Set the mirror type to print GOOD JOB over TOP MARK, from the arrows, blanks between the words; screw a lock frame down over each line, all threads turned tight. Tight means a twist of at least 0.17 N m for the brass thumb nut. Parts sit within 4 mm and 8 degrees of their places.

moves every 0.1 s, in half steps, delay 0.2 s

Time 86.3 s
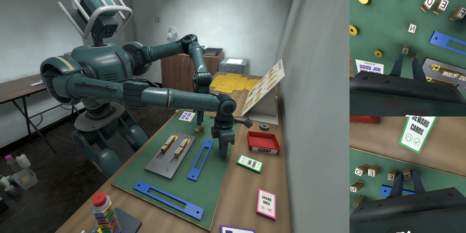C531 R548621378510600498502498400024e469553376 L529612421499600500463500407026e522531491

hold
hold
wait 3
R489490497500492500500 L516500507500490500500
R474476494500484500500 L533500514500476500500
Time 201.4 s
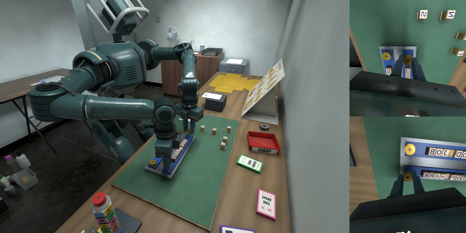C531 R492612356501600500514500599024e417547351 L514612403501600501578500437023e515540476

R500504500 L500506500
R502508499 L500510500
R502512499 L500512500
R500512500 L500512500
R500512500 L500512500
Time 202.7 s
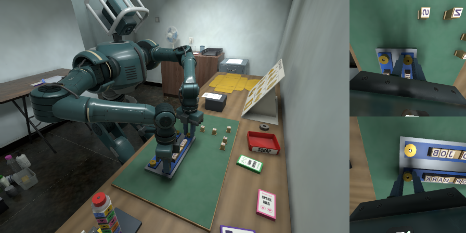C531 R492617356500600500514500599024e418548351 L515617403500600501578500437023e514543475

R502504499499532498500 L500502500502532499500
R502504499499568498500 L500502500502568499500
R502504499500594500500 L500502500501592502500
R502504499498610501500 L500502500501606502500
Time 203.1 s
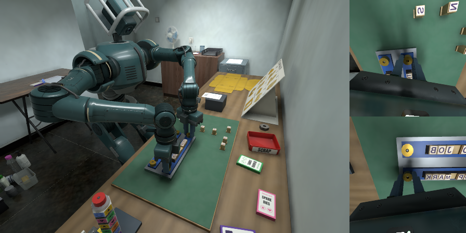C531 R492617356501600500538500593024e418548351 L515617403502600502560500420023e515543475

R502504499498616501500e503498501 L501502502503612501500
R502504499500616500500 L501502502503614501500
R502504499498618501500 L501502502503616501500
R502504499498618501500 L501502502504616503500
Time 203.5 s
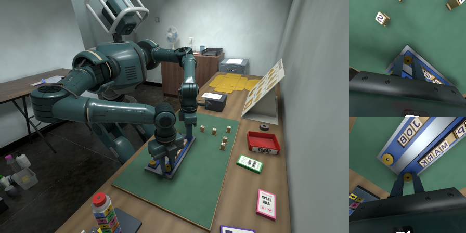C531 R492617356501600500594499533024e418548351 L514617403501600501480501402022e516545476

R502504499500616500500e498494501 L501502502503616501500
R502504499500616500500 L501502502503614501500
R500504500498618501500 L501502502503614501500
R500504500498618501500 L501502502503614501500
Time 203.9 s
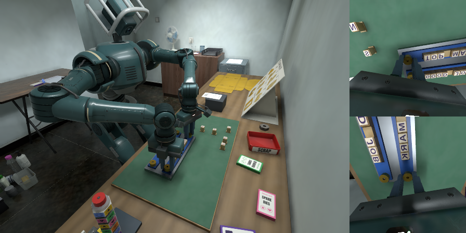C531 R492617356500600500585500448024e418548351 L514617403501600501412501453022e516547476

R500504500500618500500 L503502501503616501500
R500502500500618500500 L503502501503616501500
R500502500498616501500e503494501 L503502501503614501500
R500502500498616501500 L503502501503614501500
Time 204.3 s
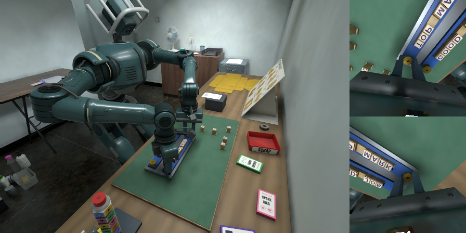C531 R492617356501600500513500401024e418548351 L515617403501600501407501538022e516549477

R500502500500616500500 L503502501503616501500
R500502500500616500500 L503502501503614501500
R501502502498616501500 L503502501503614501500
R503502501498616501500e503494501 L503502501503616501500
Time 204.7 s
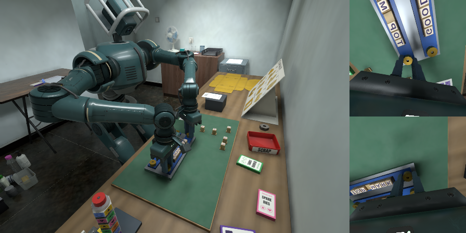C531 R492617356501600500431501427024e418548351 L515617403501600501470500595022e517550477

R503502501500616500500 L503502501503616501500
R503502501500616500500 L502502499503616501500
R503502501501618502500 L500502500504616500500
R503502501500614500500 L500502500504612500500
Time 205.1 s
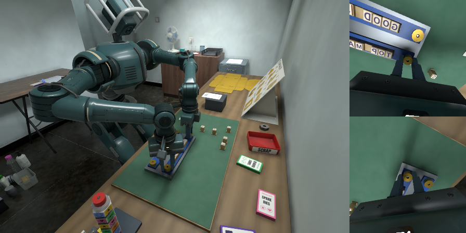C531 R492617356501600499400501507024e418548351 L515617403501600500554499584022e517551477

R503502501500600500500e503496501 L500502500503600501500
R503502501500582500500 L500502500503582501500
R503502501500548500500 L501502502502546499500
L503502501500516500500
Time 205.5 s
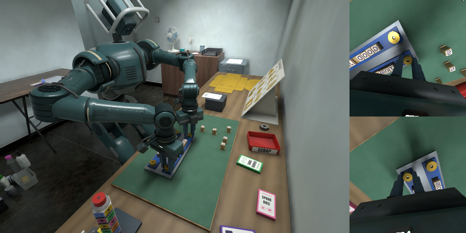C531 R492617356501600499432501574024e418547351 L514618403501600501597499525022e517552477

hold
hold
L500500500500500500500
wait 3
R503502501500466500510 L501500502500466500510
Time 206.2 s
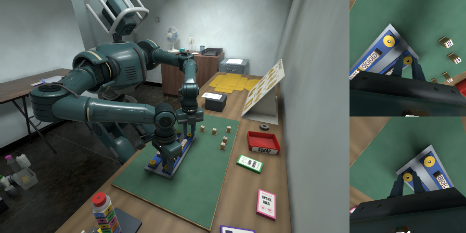C531 R492617356501600500438501579024e418548351 L514618403501600501599499517022e517552477

R503502501500430500508 L503502501500430500500
R502500499500406500500 L503502501499406498500
R500500500500390500500 L499500498499390498500
R500500500500386500500e503498501 L499498498499384498500
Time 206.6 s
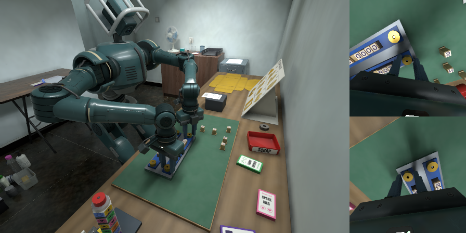C531 R493618356501600500410501543032e418548351 L515618403501600501581499559032e517551477

R500500500500384500500 L500500500499384498500
R500500500500384500500 L498500501497384499500
R500500500500382500500 L498500501497384499500
R499500498500384500500e503496501 L500500500499384498500
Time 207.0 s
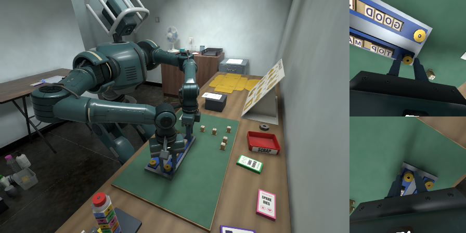C531 R492618356501600499409500458032e418548351 L515618403501600501506499600032e517551477

R500500500500384500500 L500500500499384498500
R500500500500382500500 L500500500497382499500
R500500500501382502500 L500500500497382499500
R500500500501384502500 L500500500499384498500
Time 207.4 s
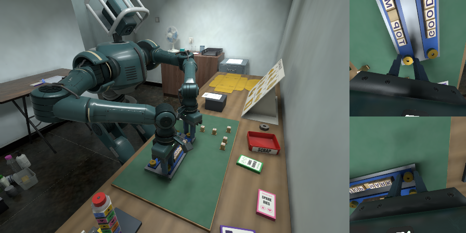C531 R492618356501600499475499403032e418548351 L515618403501600501426500567032e517550477

R500500500502384499500e498496501 L500500500499384498500
R500500500502384499500 L500500500499384498500
R500500500500384500500 L500500500499382498500e496490497
R500500500500384500500 L500500500497384499500
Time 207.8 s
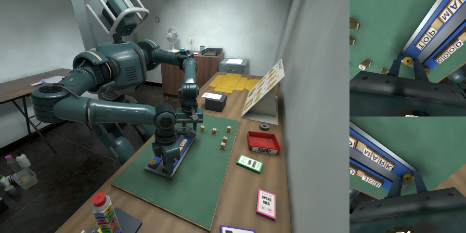C531 R492618356500600500560500420032e418548351 L515618403501600502401502485032e516550476

R500500500500382500500 L500500500497384499500
R500500500500384500500 L500502500499384498500
R500500500500384500500 L500500500499382498500
R500500500500382500500 L500500500499382498500
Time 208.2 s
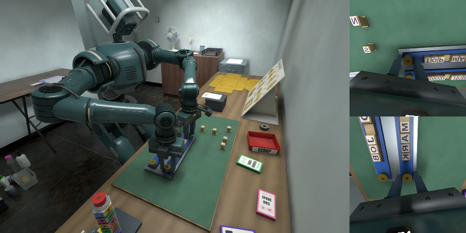C531 R492618356501600499600499495032e418548351 L515618403501600502449502414032e516548476

R500500500501382502500e501494502 L500500500499384498500
R500500500501384502500 L500500500497384499500
R500500500500386500500 L500498500497386499500
R500500500502398499500 L500498500499398498500
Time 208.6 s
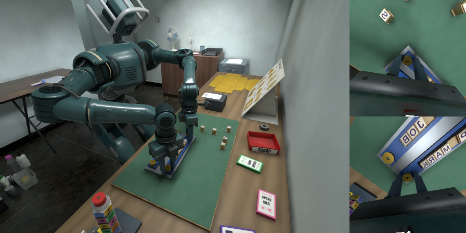C531 R492618356500600499566500575032e418548351 L515618403501600501535501406032e516547476

R500500500500416500468 L498500501500416500468
R500498500500452500500 L500500500500452500500
R500498500500484500500 L501500502500484500500
L500500500
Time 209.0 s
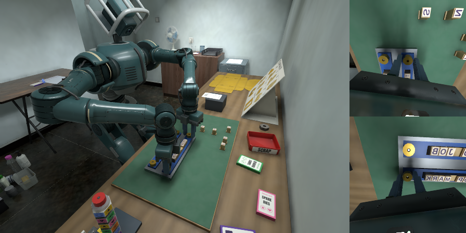C531 R492618356500600500512500599024e418549351 L515618403501600502582500442024e515546476

hold
hold
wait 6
R500496500500534500500e500494500 L500500500500534500500
R500496500500570500500 L500500500500570500500
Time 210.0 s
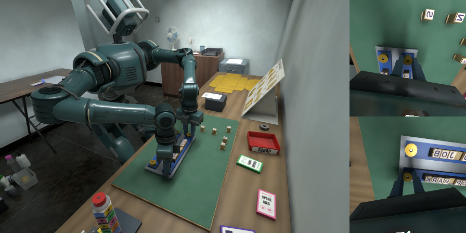C531 R492618356501600500511500599024e418549351 L515618403501600502582500443023e515546476

R500496500500592500500 L500500500501594502500
R501496502500608500500 L500500500501608502500
R501496502500614500500e503496501 L501500502501614502500
R501496502500616500500 L501498502503616501500
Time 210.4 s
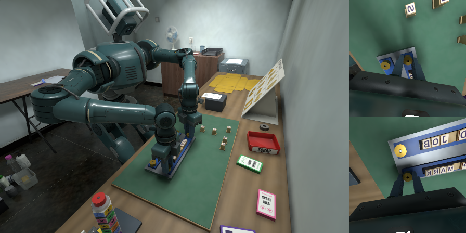C531 R492618355500600500562500579024e418549351 L515618403501600501540501408022e516547476

R501496502500618500500 L500498500503618501500
R501496502500616500500 L500498500503616501500
R501496502500616500500e503496501 L500498500503618501500
R502496504500618500500 L501498502501618502500
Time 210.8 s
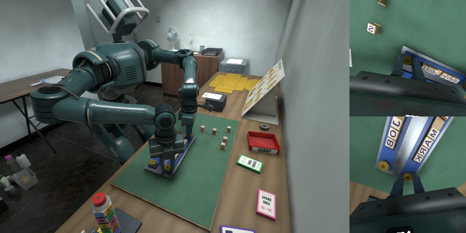C531 R492618355500600500600500502024e418549351 L514618403501600501454502411022e516548476

R504496503498616501500 L501498502501616502500
R504496503498616501500 L500498500501616502500
R504496503500618500500e503494501 L500498500501618502500
R504496503499616498500 L500498500501618502500
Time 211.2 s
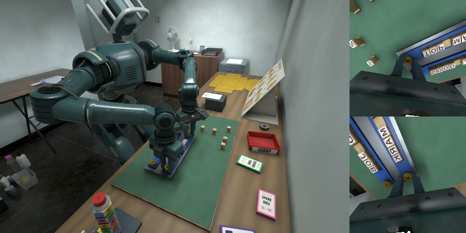C531 R492618355500600499565500424024e418549351 L514618403501600501402501480022e516549477

R503496501499616498500 L501498502501618502500
R504496500499616498500 L501498502501618502500
R504496500499616498500 L501498502503618501500
R504496500499616498500e503494501 L501498502503616501500
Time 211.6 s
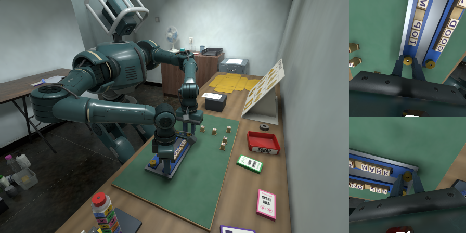C531 R492618356500600500481500402024e418548351 L514618403501600501423500564022e517550477

R504496500497618499500 L501498502503616501500
R504496498497616499500 L501498502503616501500
R504496498498616501500 L501498502504618503500
R504496498498616501500 L501498502503618501500
